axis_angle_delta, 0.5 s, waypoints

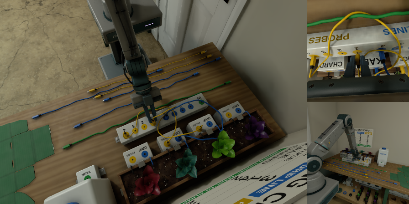R 692 -94 73, 71 -5 -70, 7 100 -1, 11. Camera 891 -186 714, -37 18 -91, 43 90 0

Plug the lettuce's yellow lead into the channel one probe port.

position: 0.0 0.0 -1.7; rotation: 0.35 0.93 0.13 0.4; gripper: 0.0
